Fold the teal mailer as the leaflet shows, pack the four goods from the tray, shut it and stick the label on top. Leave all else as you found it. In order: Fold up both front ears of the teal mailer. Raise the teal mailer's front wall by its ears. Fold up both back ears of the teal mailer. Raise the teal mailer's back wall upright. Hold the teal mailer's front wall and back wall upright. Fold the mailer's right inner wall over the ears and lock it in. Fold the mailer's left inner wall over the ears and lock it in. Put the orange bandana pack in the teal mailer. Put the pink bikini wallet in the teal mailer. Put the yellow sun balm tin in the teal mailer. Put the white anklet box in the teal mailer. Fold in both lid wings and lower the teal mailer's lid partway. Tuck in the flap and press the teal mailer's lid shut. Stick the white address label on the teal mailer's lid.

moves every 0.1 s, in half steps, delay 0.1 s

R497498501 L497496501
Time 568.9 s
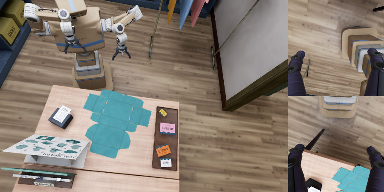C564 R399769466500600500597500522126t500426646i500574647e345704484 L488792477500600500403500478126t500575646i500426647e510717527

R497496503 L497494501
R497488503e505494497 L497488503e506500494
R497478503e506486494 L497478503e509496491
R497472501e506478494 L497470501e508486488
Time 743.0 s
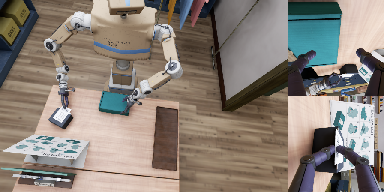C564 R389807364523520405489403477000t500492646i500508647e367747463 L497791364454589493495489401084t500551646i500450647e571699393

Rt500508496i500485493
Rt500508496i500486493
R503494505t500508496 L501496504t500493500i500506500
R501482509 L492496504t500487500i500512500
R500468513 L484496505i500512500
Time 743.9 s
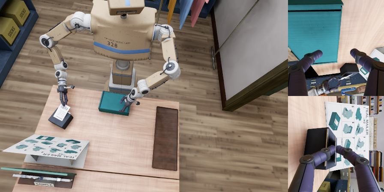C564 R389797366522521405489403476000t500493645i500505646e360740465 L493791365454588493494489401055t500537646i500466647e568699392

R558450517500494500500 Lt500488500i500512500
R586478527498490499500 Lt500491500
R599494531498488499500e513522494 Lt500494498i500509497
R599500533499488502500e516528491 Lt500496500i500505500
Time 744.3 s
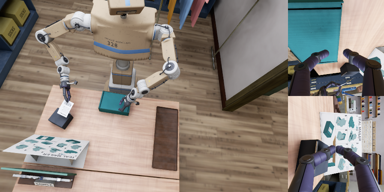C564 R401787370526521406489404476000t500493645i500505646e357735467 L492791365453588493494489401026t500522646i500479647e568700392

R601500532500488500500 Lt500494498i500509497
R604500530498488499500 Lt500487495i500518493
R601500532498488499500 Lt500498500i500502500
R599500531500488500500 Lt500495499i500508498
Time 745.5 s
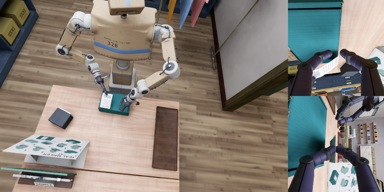C564 R467790389550520415496403475000t500493645i500505646e382761465 L492791365453588493494489401015t500516646i500485646e568700392

R536498512
hold
R501498503
hold
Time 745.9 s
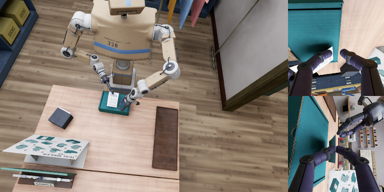C564 R476790392552520417497403474000t500493645i500505646e388764465 L493791365453588493494489401015t500516646i500485646e568700392

hold
hold
R501510504502500501500 L490502505501500498500
R501524504506500500500 L480506508
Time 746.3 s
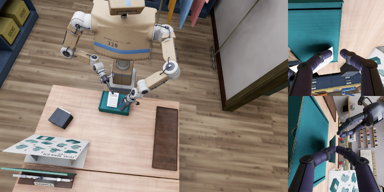C564 R476790392552520417497403474000t500493645i500505646e388764465 L492791365454588493494489401015t500516646i500485646e568700392

R501528504511500499500 L473510512503502499500
R499524502518500497500 L468510513
R500516500526500498500 L468512513504502501500
R500510500530500497500 L469512511504502501500
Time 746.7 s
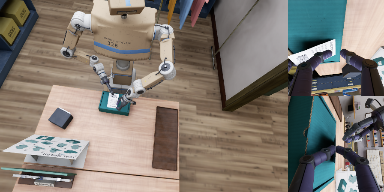C564 R476796392553529420496407464000t500493645i500505646e388764465 L486794367454589495493491401015t500516646i500485646e562702392

R502506501533500496500 L471510511503502499500
R502504501533500496500 L470510513503502499500
R501504503533500496500e482480460 L473510512
R501504503530500497500 L477508511502500501500
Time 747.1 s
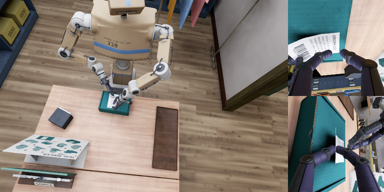C564 R476799392554545429493418443000t500493645i500505646e385762460 L479797369454589498491494401015t500516646i500485646e555705392

R502502501520500498500 L487504506
R501498503
hold
hold
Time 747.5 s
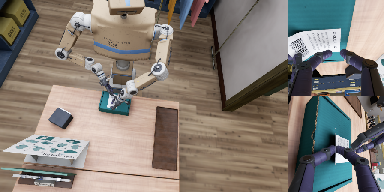C564 R476800392554553434492426433000t500493645i500505646e383759455 L476798370454589499491495401015t500516646i500485646e552706393

L503512509502502501500
L504526514504504499500
L502526513
L502518507
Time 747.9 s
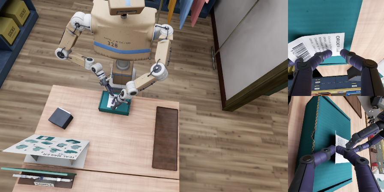C564 R476800392554553435492426433000t500493645i500505646e382759455 L477802371455589502490497401015t500516646i500485646e551709393

L503508503500500500500
Li500499501
R502498501
Li500498501
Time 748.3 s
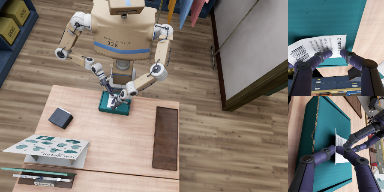C564 R476800392554553435492426434000t500493645i500505646e382759455 L476803372454589502489497401015t500516646i500485646e550710393

Rt500499500i500508501
Rt500501500i500506499
Rt500500501i500506499 Li500498502
Rt500500501i500507500 Lt500501500
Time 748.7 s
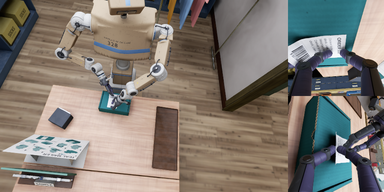C564 R476800392554553435492426433000t500493645i500510645e382759455 L476803372454589502489497401015t500516646i500485646e550710393

Rt500499500i500510502
Ri500511502 Lt500501501i500497502
Ri500509502
Ri500505501
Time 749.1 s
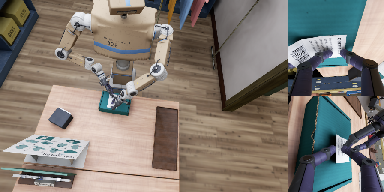C564 R476800392554553435492426433010t500493645i500520647e382759455 L476803372454589502489497401015t500516646i500485646e550710393

hold
Ri500501500 Li500496502
hold
Lt500502501
hold
R501498503502500501500
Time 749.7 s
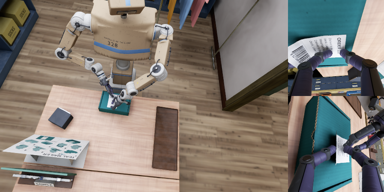C564 R476800392554553435492426433014t500493645i500523648e382759455 L477803371454589502489497401015t500516646i500485647e550710393

R503496503511500499500 Li500495502
R504496501522500497500 Lt500502500
R502496501527498496500
R502498501527498496500 Lt500503500
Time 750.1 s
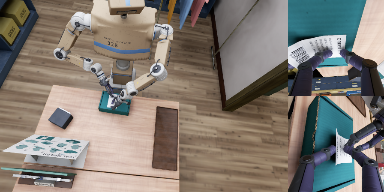C564 R476800392555559441491434426014t500493645i500523648e381757452 L477803372454589502489497401015t500516646i500485647e550710393

R501498503526500498500
R501496504526500498500
R503496505526500498500 Li500494502
R503498505522500499500 Lt500501501
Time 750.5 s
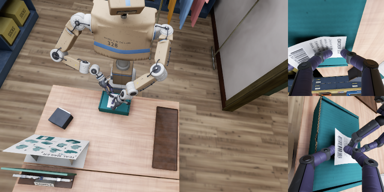C564 R476799393557567452489449415014t500493645i500523648e380752443 L476803372454589502489497401016t500517646i500485646e550710393

R503498505513498500500
R503498505506498500500 Li500494502
hold
hold
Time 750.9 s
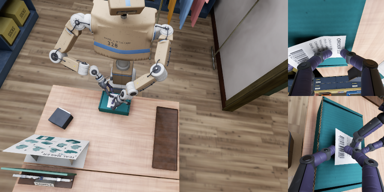C564 R476800393557571459490456411014t500493645i500523648e380750438 L476803371454589502489497401016t500517646i500484646e550710393

R502496507
R502496507
R501498504
Ri500501499 Li500494502
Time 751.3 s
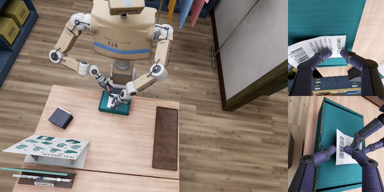C564 R476799394557571459490456411014t500493645i500523648e380750438 L476803371454589502489496401016t500517646i500484646e550710393

hold
hold
R503496516t500487501i500498500 Lt500501501
R501494530498500499500t500484501i500499500
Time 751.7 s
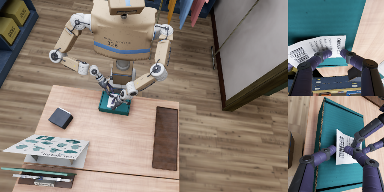C564 R476799394557571459490456411015t500492645i500524647e380750439 L476803371454589502489497401016t500517646i500484646e550710393

R484488535493500496500
R461482535485502493500 Lt500502501
R441476533479502489500
R425474528475502487500 L504504506
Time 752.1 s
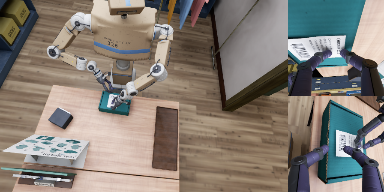C564 R470797402560566454488451414029t500477646i500523647e374750448 L476803371454589502489496401016t500516646i500484647e551710393

R420474526471502486500 L504490506
R418472523471502486500e442436573 L504474508
R430474521475502487500e456438549 L504470520t500499500i500499500
R446480518479502489500 L508478539i500504499
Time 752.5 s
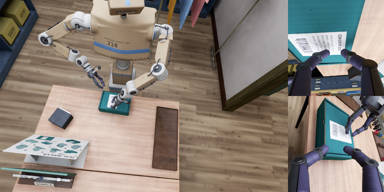C564 R453791406565550442481437425030t500477646i500523647e360739467 L477799372455589502490496401022t500518647i500479648e551708393

R469488511 L511490550t500499499
R492494506494500498500 L509498549i500504499
L508506547e504498499
L505512542e500504500
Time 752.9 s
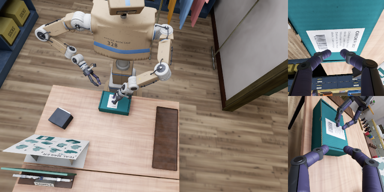C564 R447789408566542438478432430030t500477646i500523647e356732472 L478798382455589502490497401017t500517646i500483647e556706392

L504514525
L503516509
L502518501
L502518501
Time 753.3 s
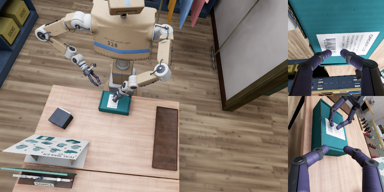C564 R447789408566542438478432430030t500477646i500523647e356732472 L478802386455589502489497401017t500517646i500484647e556708392

L503508503
R502498501
hold
hold
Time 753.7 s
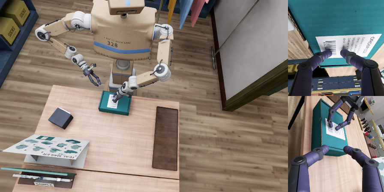C564 R447789408566542438478432430030t500477646i500523647e356732472 L478803387454589502490497401016t500517646i500484646e556709393

R497496501t500495500i500505500 L504490501t500507500i500493500
R493494502 L506472502t500514500i500485500
R490490505 L515454501i500487500
R489490507t500498500 L534448501t500506500i500493500
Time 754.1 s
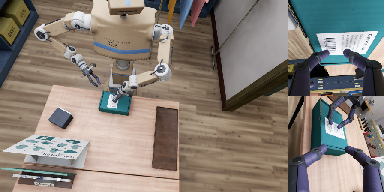C564 R446788408566542438478432430038t500473646i500527647e355731472 L479799386455589502490497401034t500526646i500476647e557708392

R487488506 L558444504
R484488505 L579444510t500499500
R482488504 L593454518
R482488503 L597470524e590470520
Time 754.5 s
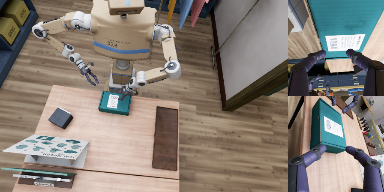C564 R442786409566542438478432430040t500471646i500528647e353727472 L493788387454589501490496401041t500529646i500471647e570699392

R484488503 L601476527e588472527
R486490504 L597478526
R488492504 L585480524
R492494504 L565486520
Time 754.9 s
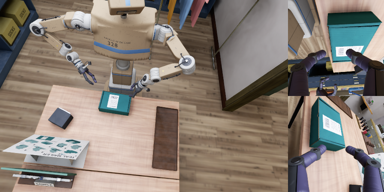C564 R438784409566542438478432430040t500471646i500528647e352722473 L513783393454589501490496401041t500529646i500471647e590693398

R497494503 L535492510
L513496504
hold
hold
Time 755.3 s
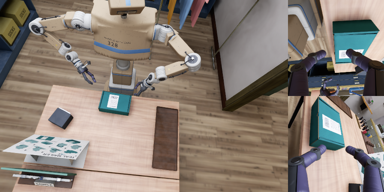C564 R437784409566542438478432430040t500471646i500528647e351720473 L520782394455589502490497401041t500529646i500471647e599692403

R501498503
hold
hold
hold
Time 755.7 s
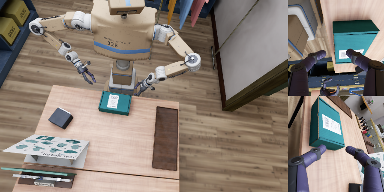C564 R437784409566542438478432430040t500471646i500528647e351720473 L520782394455589502489497401041t500529646i500471647e599692403

hold
hold
hold
hold
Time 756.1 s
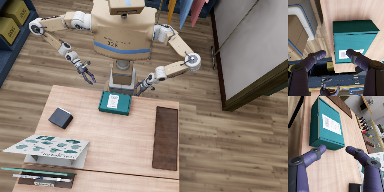C564 R437784409566542438478432430040t500471646i500528647e351720473 L520782394455589502489497401041t500529646i500471647e599692403

done
